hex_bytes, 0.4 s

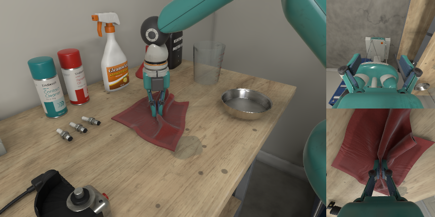R -23 352 557, -1 100 1, 99 1 12, 5. L 285 167 -39, 0 100 0, -78 0 63, 96. Camera 370, -1 53 85, 100 1 0

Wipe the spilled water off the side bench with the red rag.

41588B80080080D800FFF800800800800800800000
